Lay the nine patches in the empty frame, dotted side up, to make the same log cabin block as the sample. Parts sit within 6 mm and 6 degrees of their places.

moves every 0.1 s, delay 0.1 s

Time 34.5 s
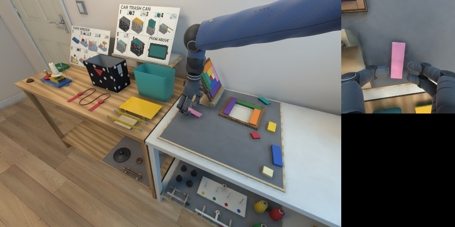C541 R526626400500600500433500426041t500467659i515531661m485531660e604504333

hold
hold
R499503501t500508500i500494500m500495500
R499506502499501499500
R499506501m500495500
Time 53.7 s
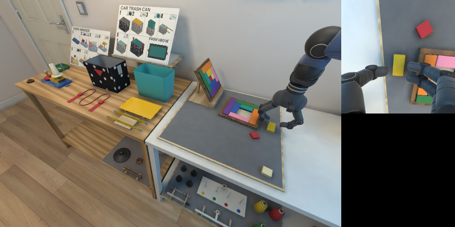C541 R618624370500600500417500556040t500467659i515530661m485530661e667505278

hold
hold
hold
R499499500
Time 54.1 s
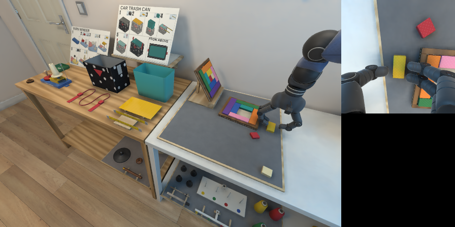C541 R618626370500600500417500556040t500467659i515530661m485530661e667507279

hold
hold
hold
R497503500t500507500i500494499m500494499
R496506501
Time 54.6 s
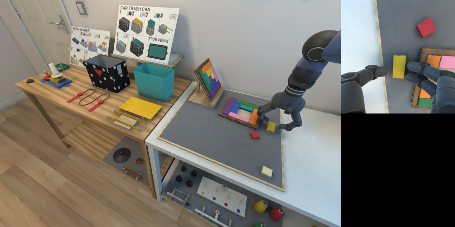C541 R618626370500600500417500556040t500467659i515530661m485530661e667507279

R497506501i500495500
R498502500t500503500i500495500m500495500
Ri500495500m500495500
Rt500502500i500495500
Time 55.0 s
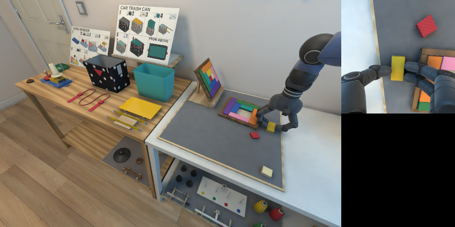C541 R617629371500600500417500556026t500474659i515523660m485523660e666508280

Rt500498500i500495500m500495500
Rt500501498i500499499m500499499
Rt500502498
Rt500505498i500499499m500499499
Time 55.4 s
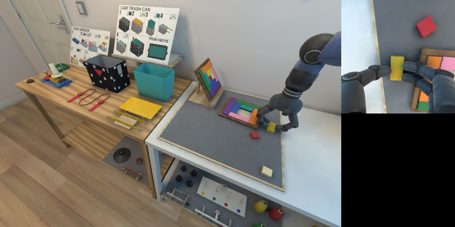C541 R617628371500600500417500556024t500474658i515520660m485520660e667508280

R499497500t500505499i500498500m500498500
R497485501i500497500m500497500
R492473506t500505499i500496499m500496499e492487503
R476471521499501498500t500505498i500495498m500495498e476483524
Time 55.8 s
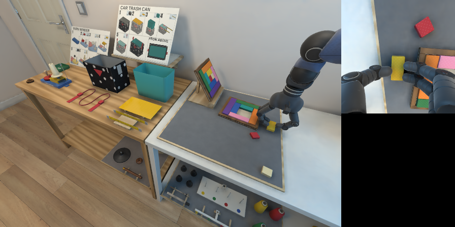C541 R617625371500600500417500556023t500475659i515521660m485521660e666507280

R460478537498501497500t500506498i500494498m500494498e460486547
R454491543497501496500t500507497e452492557
R458500539498501496500e454497551
R471507526499501497500t500508496i500494497m500494497e464496536
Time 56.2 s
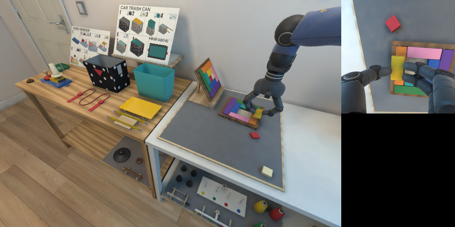C541 R602618386504600497418505557023t500475659i515520661m485520661e652500295

R484510513500500498500e474493521
R494507504e487495509
R498502501e497501503
hold
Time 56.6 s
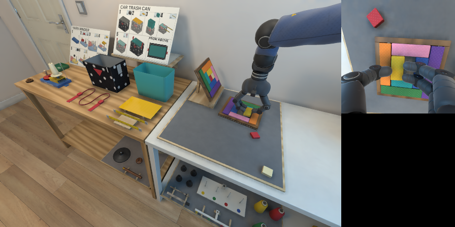C541 R597622391507600496419508557023t500475659i515520661m485520660e641497306

hold
hold
R500500501500500499500
R502502502
R501505502
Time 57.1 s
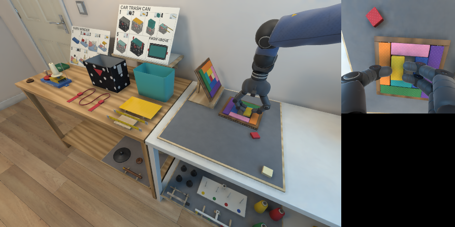C541 R597622392507600496419508557023t500475659i515520661m485520660e640497306

R501507500
R500506499
R500504498
hold
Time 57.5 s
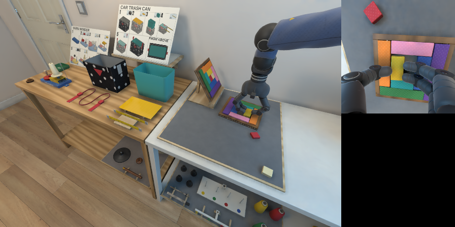C541 R598625392508600496419508557023t500475659i515520661m485520660e641499307

R500500499
hold
hold
Rt500507497i500495498m500495498
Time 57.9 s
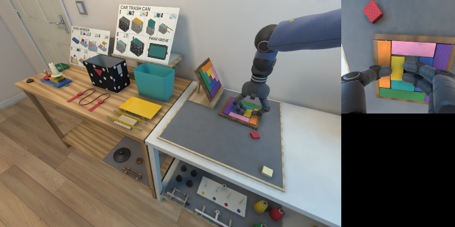C541 R598626392507600496419508557023t500475659i515520661m485520660e641500307

Rt500502499i500498499m500498499
Rt500499500i500501500m500501500
R498497499t500498500i500502500m500502500
R498487497t500496500i500504500m500504500
R498476490t500493500i500509500m500509500
R496473471i500509500m500509500e512484479
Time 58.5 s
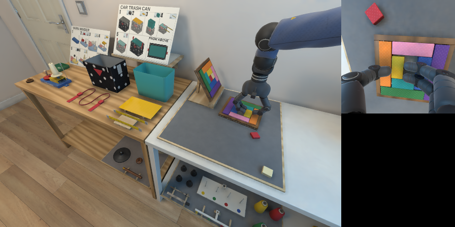C541 R598623391507600496419508557028t500472659i515523661m485523661e641499306

R493477450500500501500e522485468
R491486438500500502500t500499499e529491462
R491493435500500502500e531497461
R490498434500500502500e531502462
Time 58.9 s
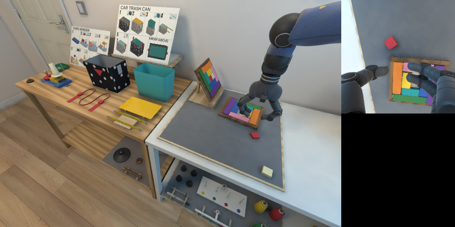C541 R595615371506600498418506557041t500468659i515531661m485531661e649492293

R490499434500500502500e530504462
R490499433500500503500e528505461
R490499433e526505462
R490502433499500502500e525506463
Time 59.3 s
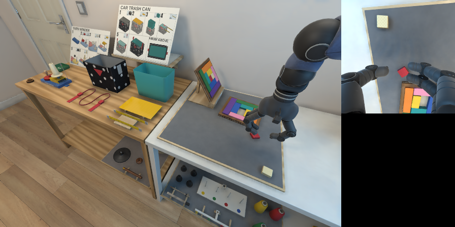C541 R591615344503600500418503557041t500468658i515531661m485531661e661492277

R490506436500500502500e522509466
R492513445500500502500e520513473
R493520457499500502500e516517484
R495522476e511517495
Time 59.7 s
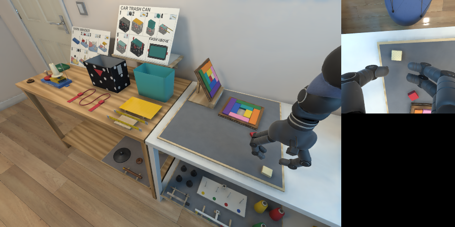C541 R587619320501600501418500557041t500468658i515531661m485531661e670495264

R497519490
R499510497
R499503499
hold
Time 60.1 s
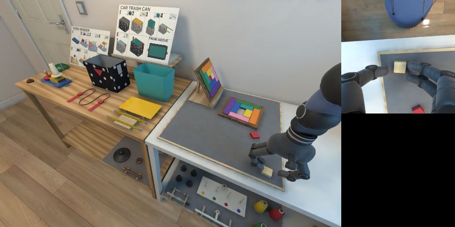C541 R586626315500600500418500557041t500468658i515531661m485531661e672500264

hold
hold
R496502501500501500500t500507500i500494499m500494499
R494506502
R495505501
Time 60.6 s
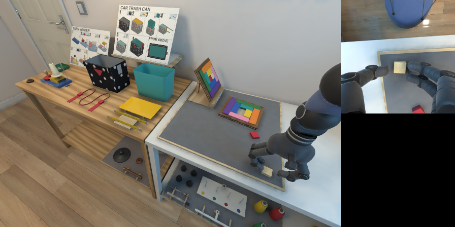C541 R586626316500600500418500558039t500469658i515530661m485530660e672500265

R498502500i500495500m500495500
Rt500501500i500495500m500495500
Rt500501500i500495500
Rt500503500i500495500m500495500
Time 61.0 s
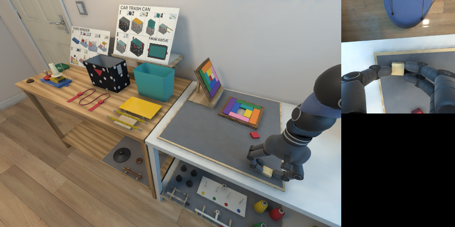C541 R585628316500600500419500558026t500475658i515523660m485523660e671501266

Rt500503500i500495500m500495500
Rt500500499i500499500m500499500
Rt500503497i500498498m500498498
R499497500t500506496i500496497m500496497
R499487501t500507496i500495497m500495497
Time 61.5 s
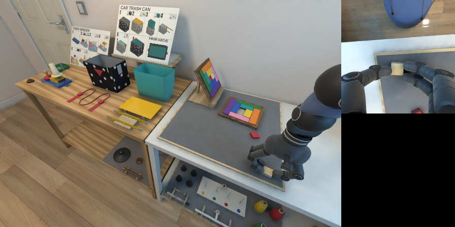C541 R585628316500600500419500558024t500475659i515521660m485521660e671501266

R499475506t500508497i500493498m500494498
R500469523e494483497
R500472543e488484510
R500482558i500493497e484490523
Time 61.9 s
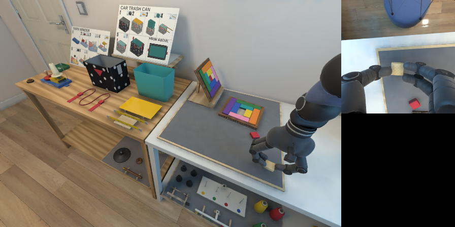C541 R585620320500600500419500558023t500475659i515521660m485521660e670497265

R501492563e483497530
R501496564e482500533
R501498564e482502533
R501499564502499499500e479503534
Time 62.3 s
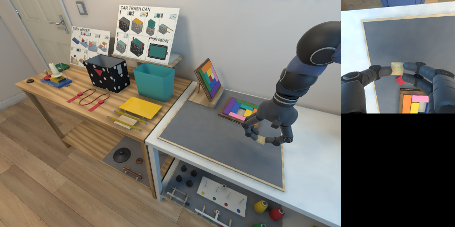C541 R587615345500600499419500558023t500475659i515521661m485521660e662493277

R501499564e477502534
R501500564e476505535
R501502563e476508535
R501506556e477510533
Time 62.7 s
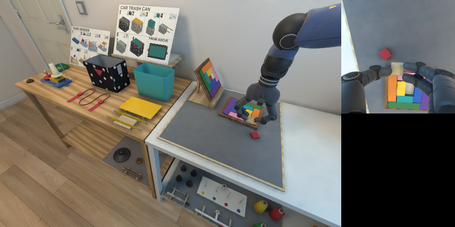C541 R588615372500600499418500557023t500475659i515521661m485521660e651494292

R501510545e481511528
R501513529e489512519
R500514514e496512511
R499509504
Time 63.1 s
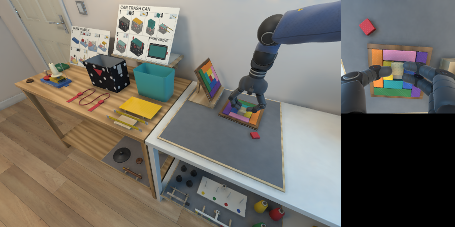C541 R589619392500600499418500557023t500475659i515521661m485521660e643497303

hold
R499499499
R499499499501500500500
hold
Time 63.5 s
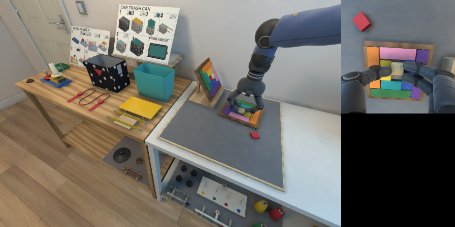C541 R589621393501600501418500557023t500475659i515521661m485521660e642499305

hold
R499504498
R499509498
R499509497
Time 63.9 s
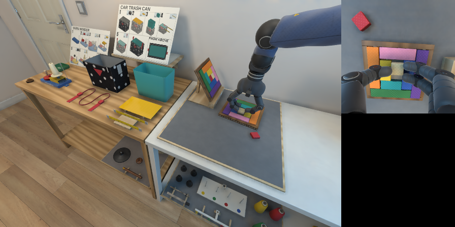C541 R589622393500600501418500557023t500475659i515521661m485521660e643499305

R498505498
hold
R498499499
hold
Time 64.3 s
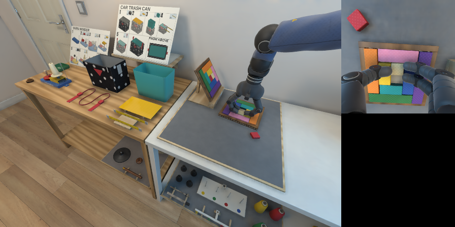C541 R589625392500600501418500557023t500475659i515521661m485521660e644501305

hold
R499499499t500506498i500495498m500495498
Rt500502499i500498499m500498499
Rt500499500i500501500m500501500
R499497499t500498500i500503500m500503500
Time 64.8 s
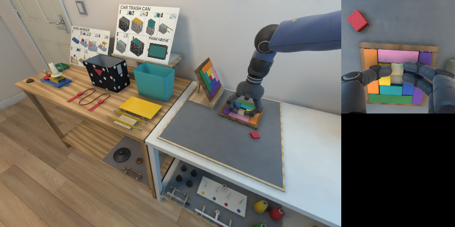C541 R589625392500600501418500557023t500475659i515521661m485521660e644501305

R499488497500499500500t500496500i500504500m500504500
R500478490500496500500t500493500i500509500m500509500
R503476471500486500500i500508500m500508500e511482478
R507482452499477500500e520481467
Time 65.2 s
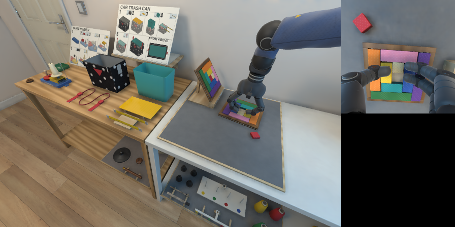C541 R589622391500600501417499556029t500472659i515523661m485523660e645499302

R509491441499472500500t500499500e526487461
R509500440499470500500e527494462
R507509448499470500500e522500470
R504516459498474500500e518505480
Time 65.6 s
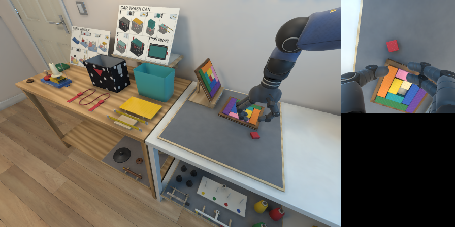C541 R592617372500600501404500526040t500468659i515530661m485530660e654492287

R502519476498483500500e510509493
R500517491499493500500
R499510498
R499503499
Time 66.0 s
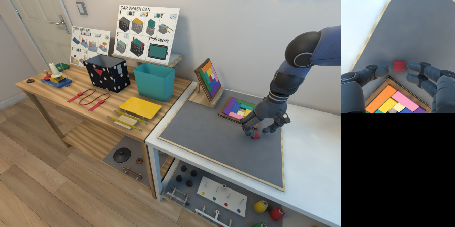C541 R594625358500600500400500495040t500468659i515531661m485531660e659494282

hold
R499499499
hold
hold
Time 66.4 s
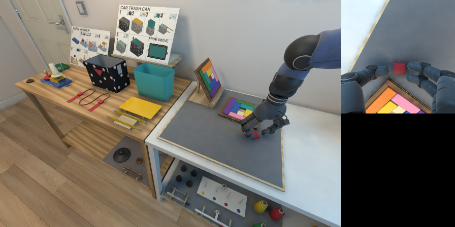C541 R594626357500600500400500495040t500468659i515531661m485531660e659495283

hold
R497502500t500507500i500494500m500495500
R495505501
R496505501m500495500
R498502500i500494500m500495500
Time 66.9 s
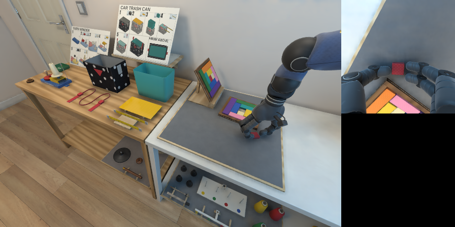C541 R593627358500600500400500495032t500472659i515527661m485528660e659496284

Rt500502500i500494500m500495500
Ri500494500m500495500
Rt500503500i500494500m500495500
Rt500498499i500500499m500495499
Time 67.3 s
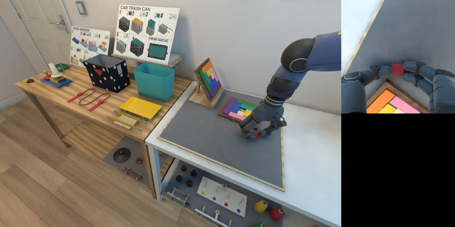C541 R593628358500600500400500495024t500475659i515521661m485521660e659496284

Rt500501498i500498498m500499499
Rt500504497i500496497m500497498
R499497500t500508497i500494498m500496498
R499485502500501500500t500509497m500495498
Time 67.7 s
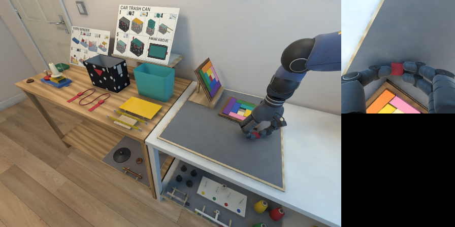C541 R593628358500600500400500495024t500474659i515520660m485520660e659496284

R499473508500504500500t500509496i500493497
R499470528500512500500i500492497m500494497e487488508
R499476550500520499500e478493524
R498486564500525499500e474502536
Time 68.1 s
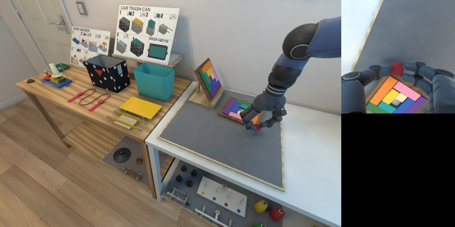C541 R593618366500600500400500507023t500475659i515520661m485520660e656493285

R499496566501528500500e474511539
R500503560501528500500
R500506551502526499500
R499510533502519499500
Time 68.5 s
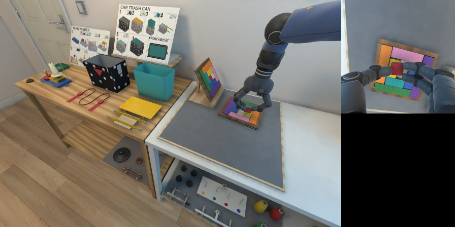C541 R593617392500600500410500544023t500475659i515520661m485520660e645495299

R498512518502511499500
R499508506501505500500
hold
R499499499501500499500
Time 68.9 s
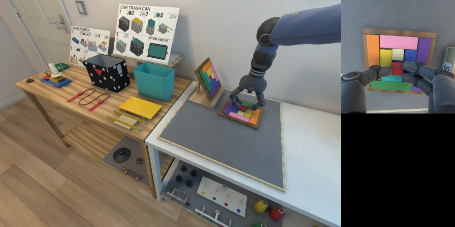C541 R593621399500600500418500557023t500475659i515520661m485520660e642500306

R499499499
hold
hold
R499504499501500500500
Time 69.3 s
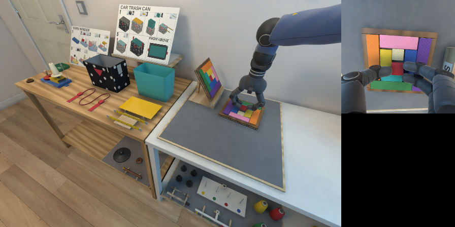C541 R593621399501600501418500557023t500475659i515520661m485520660e642500306

R499508499501500499500
R499508499
R499504500e498502503
hold
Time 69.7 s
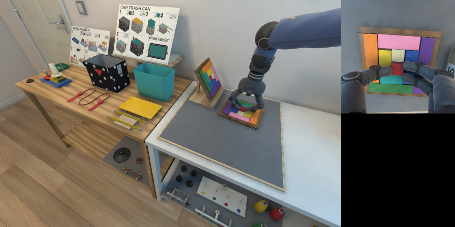C541 R593625399502600502418500557023t500475659i515520661m485520660e642502307

R499499499
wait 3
R499499500t500506497i500493497m500495498
Rt500502499i500498499m500498499
Rt500499500i500501500m500501500
Rt500498500i500502500m500503500
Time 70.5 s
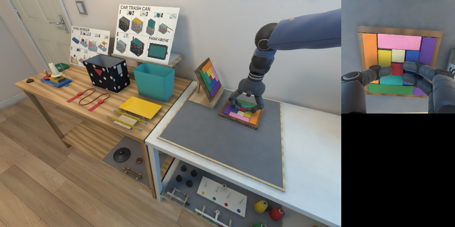C541 R594625399502600502418500557023t500475659i515520661m485520660e642502307

R498493499t500496500i500504500m500504500
R498484499t500495500i500505500m500505500
R498472497t500490501i500512500m500511500
R497463495t500493501
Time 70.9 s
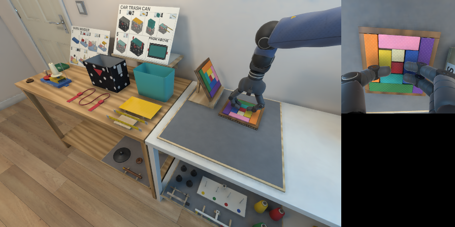C541 R593623399502600502418500557030t500471659i515523661m485524660e642500306

R494455491t500496500e497476488
R492450487e496472485
R490452484t500500499e497475485
R491459484e498480487
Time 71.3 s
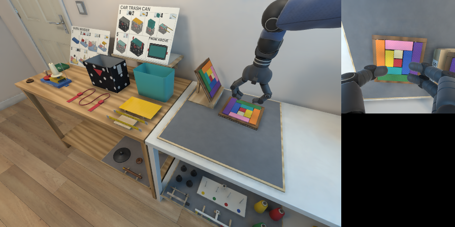C541 R592608396502600503418500557046t500465660i515533661m485533660e641490300

R493471488e496483490
R495482492e494486494
R496492496e495493498
hold
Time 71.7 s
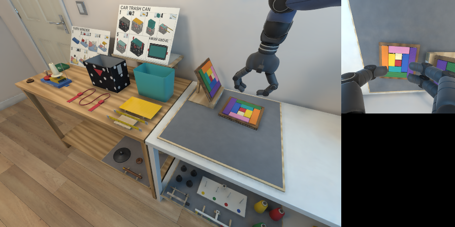C541 R589592391502600503418500557046t500465659i515534661m485533660e640482295

hold
R499499499
hold
hold
